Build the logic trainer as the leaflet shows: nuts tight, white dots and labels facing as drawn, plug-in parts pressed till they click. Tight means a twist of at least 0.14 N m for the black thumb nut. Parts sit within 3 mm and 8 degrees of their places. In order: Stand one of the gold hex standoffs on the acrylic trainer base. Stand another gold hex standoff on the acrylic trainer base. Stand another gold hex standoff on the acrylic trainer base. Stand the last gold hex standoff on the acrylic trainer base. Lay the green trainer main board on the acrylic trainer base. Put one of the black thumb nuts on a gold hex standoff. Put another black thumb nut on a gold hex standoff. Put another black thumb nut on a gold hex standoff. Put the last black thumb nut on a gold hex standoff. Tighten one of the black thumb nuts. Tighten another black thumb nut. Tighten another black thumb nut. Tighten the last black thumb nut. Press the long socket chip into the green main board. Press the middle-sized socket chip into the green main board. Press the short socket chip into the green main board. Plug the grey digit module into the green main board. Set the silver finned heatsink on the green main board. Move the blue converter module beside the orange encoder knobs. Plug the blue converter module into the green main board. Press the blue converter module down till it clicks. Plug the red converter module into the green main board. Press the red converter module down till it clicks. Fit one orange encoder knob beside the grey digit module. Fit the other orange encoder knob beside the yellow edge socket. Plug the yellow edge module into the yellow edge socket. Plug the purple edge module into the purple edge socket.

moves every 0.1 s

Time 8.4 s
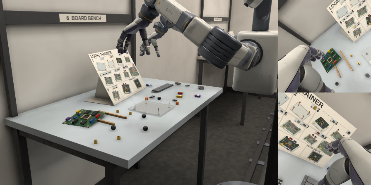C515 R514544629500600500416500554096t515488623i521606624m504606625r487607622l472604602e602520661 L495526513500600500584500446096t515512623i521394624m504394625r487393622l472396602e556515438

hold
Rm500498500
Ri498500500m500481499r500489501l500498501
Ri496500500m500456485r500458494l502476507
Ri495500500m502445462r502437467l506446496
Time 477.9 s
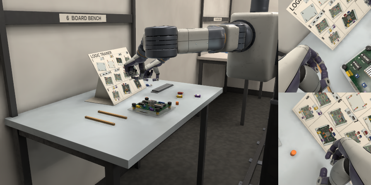C515 R515583619499600500401499511015t516525605i517568606m506544572r490540564l479539558e616532650 L495564546501600500575499434000t517460606i519449608m507456568r490459560l478460554e514512445

R500500533501519500500t500493502m500500502r500500502l500500502
R501501533501520500500m500500501r500500501l500500501
R500500533500520500500i500501500
R500500533500520501500
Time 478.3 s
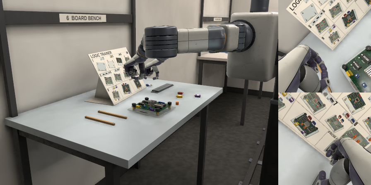C515 R515583633499600500408499538022t516521606i516573608m506544574r490540566l478539560e617532651 L495564546501600500575499434000t517460606i519449608m507456568r490459560l478460554e514511445

R500500534501520500500
R501501534501519500500
R500501534500519500500
R501501535500520501500e496497499
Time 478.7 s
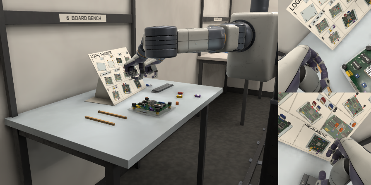C515 R515583647499600501422499562023t516521606i517573608m506544574r490540566l478539560e617533650 L495564546501600499575499434000t517460606i519449608m507456568r490459560l478460554e514511445

R500501535500520500500
R500501537501520500500
R500501538501520500500
R500503538501520501500
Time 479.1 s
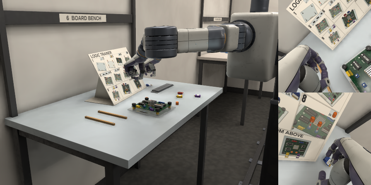C515 R515584662499600502442498582023t516521606i517573608m506544574r490540566l478539560e614532649 L495564546501600499575499434000t517460606i519449608m507456568r490459560l478460554e514512445

R501507539501520500500
R501514536500519500500
R500519532500517500500
R500523520501513500500
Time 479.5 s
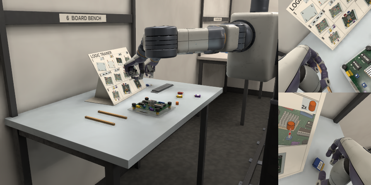C515 R515589676499600502465498594023t516521606i517573608m506544574r490540566l478539560e608533644 L495564546501600499575499434000t517460606i519449608m507456568r490459560l478460554e514512445

R500523508501509500500
R500516501
hold
hold
hold
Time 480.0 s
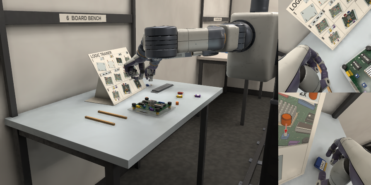C515 R515595677499600502470498595023t516521606i517573608m506544574r490540566l478539560e605536641 L495564546501600499575499434000t517460606i519449608m507456568r490459560l478460554e514512445

R498505504
R497510508
R497514509
R498515507500499501500
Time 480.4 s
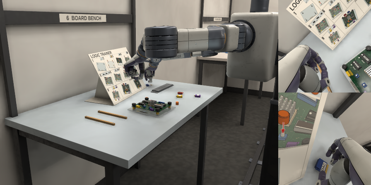C515 R514598680500600502470498595023t516521606i517573608m506544574r490540566l478539560e603536639 L495564546501600499575499434000t517460606i519449608m507456568r490459560l478460554e514512445

R498515503
R500514501
R500509500501500500500
hold
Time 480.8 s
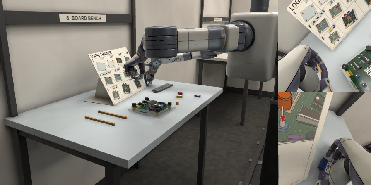C515 R514603680499600503469497595023t516521606i517573608m506544574r490540566l478539560e602539637 L495564546501600499575499434000t517460606i519449608m507456568r490459560l478460554e514512445

hold
hold
Rt501505500i501495500
hold
Ri500495500
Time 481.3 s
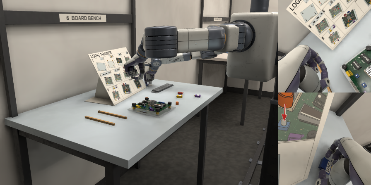C515 R514603680499600503469497595017t517524607i517570608m506544574r490540566l478539560e602539637 L495564546501600499575499434000t517460606i519449608m507456568r490459560l478460554e514512445

Rt500502500i500495500
Ri500495500
Rt500502500i501495500
Rt500503500i500495500
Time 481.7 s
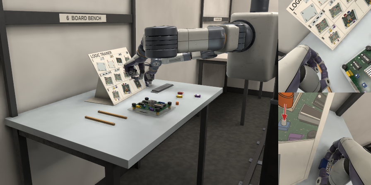C515 R514603680499600503469497595012t517526607i518564608m506543574r490540566l478539560e602539637 L495564546501600499575499434000t517460606i519449608m507456568r490459560l478460554e514512445

Ri500499500
Rt500503498i500496498m500500499r500500499l501500499
Ri501496498m500500498r500500498l501500498
Rt501504498i501494498m500500497r500500497
Rt500504498m500500497l500500498
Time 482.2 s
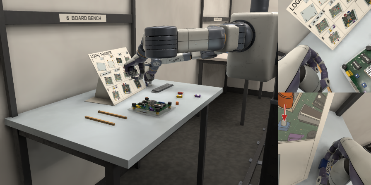C515 R514603680499600503469497595011t517527607i518564608m506544572r490540564l479539558e602539637 L495564546501600500575499434000t517460606i519449608m507456568r490459560l478460554e514512445

Rt500505498i501493497m500500497r500501498l500500498
Ri501492497m500500497r500501498
Rt500506497r500501498l500501498
R500499500t500507497i502491496m500500498r500501498
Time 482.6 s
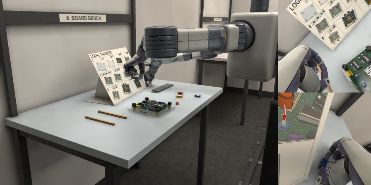C515 R514603680499600503469497595011t518528607i517564608m506544568r490541561l479540555e602539637 L495564546501600500575499434000t517460606i519449608m507456568r490459560l478460554e514512445

R500489500e502492506
R500477498500498500500t500508496i502490495m500501498r500501498l500501498
R500464489500494500500
R501459477500490500500t500510495i501489494m500501498r499500498
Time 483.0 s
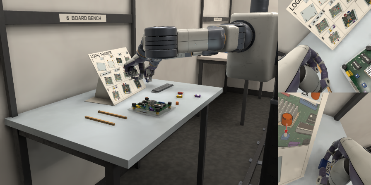C515 R514593677499600503465497593011t518528607i518564608m506545566r490542559l478541553e605535641 L495564546501600500575499434000t517460606i519449608m507456568r490459560l478460554e514512445

R500465462500488500500
R501478450500487500500t500511495i502488494m500500498r500501498l500500499
R500490443499485499500e510498507
R500496441499485499500t501512494i503487493m500500498r500501498l500501498e506499504
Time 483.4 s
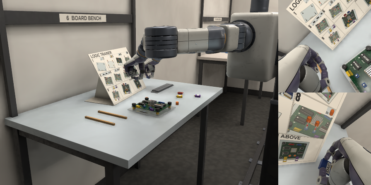C515 R514585657498600503447497585011t517528607i518564608m506545564r490543557l478541552e611533647 L495564546501600500575499434000t517460606i519449608m507456568r490459560l478460554e514512445

R500499440499484500500e502502501
R501500440500484500500e501505499
R501501440500484500500e498504497
R501502440499485499500
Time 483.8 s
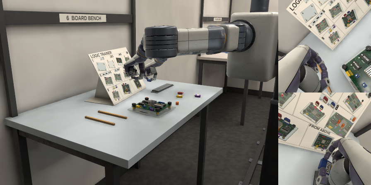C515 R515585633497600503430496571011t518528607i519564608m506545563r490543556l478542551e611534647 L495564546501600500575499434000t517460606i519449608m507456568r490459560l478460554e514511445

R500505441499485499500
R500510444500486500500
R501522451500487500500
R501532461499488500500e495515490
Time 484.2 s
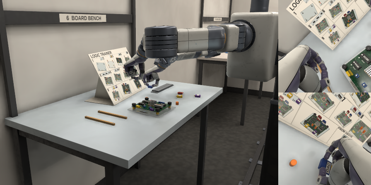C515 R515591611497600502418497557011t518528607i519564608m506545563r490543556l478542551e608538642 L495564545501600500575499434000t517460606i519449608m507456568r490459560l478460554e514511445

R500535478499491500500
R500529492500495500500
R500517500500498500500
R500506501
